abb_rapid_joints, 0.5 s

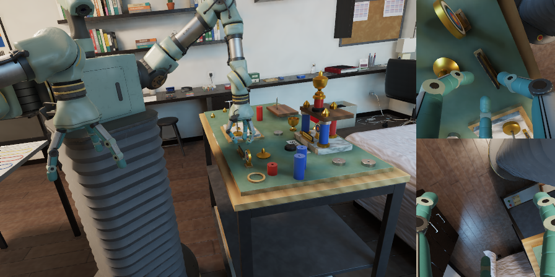R joints 95 38 -74 131 -119 127 139, 354 -147 233, 0 0 -100, 0 100 0, 142, tips 0 -82 147, 71 41 147, -71 41 147. L joints -35 143 -17 128 -81 22 -92, 327 409 88, 0 0 -100, -57 -82 0, 40, tips 0 28 147, 24 -14 147, -24 -14 147. Torso joints 385. Base. Camera 929 -271 463, -71 60 -37, 67 74 -10
T_ROB_R: MoveAbsJ [95.2,38.1,-73.7,130.6,-119.3,127.4,139.5], vmax, fine, tool0;
T_ROB_R: g_MoveTo 142.1;
T_ROB_R: Set_thumb [0.0,-81.8,146.7];
T_ROB_R: Set_index [70.7,40.8,146.7];
T_ROB_R: Set_middle [-70.7,40.8,146.7];
T_ROB_L: MoveAbsJ [-35.1,142.6,-16.6,128.2,-81.0,21.7,-92.1], vmax, fine, tool0;
T_ROB_L: g_MoveTo 40.3;
T_ROB_L: Set_thumb [0.0,28.3,146.7];
T_ROB_L: Set_index [24.4,-14.1,146.8];
T_ROB_L: Set_middle [-24.2,-14.0,146.7];
Set_torso [385.2];
Set_base [0.0,0.0,0.0];

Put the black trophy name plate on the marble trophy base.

T_ROB_R: MoveAbsJ [95.4,38.1,-73.6,130.5,-119.2,127.5,139.4], vmax, fine, tool0;
T_ROB_L: MoveAbsJ [-41.1,139.8,-13.7,127.3,-95.5,21.2,-78.9], vmax, fine, tool0;
T_ROB_L: g_MoveTo 25.5;
T_ROB_L: Set_thumb [0.0,19.9,146.7];
T_ROB_L: Set_index [16.6,-9.4,146.9];
T_ROB_L: Set_middle [-16.4,-9.4,146.9];
Set_torso [384.2];
Set_base [0.0,-0.1,0.0];
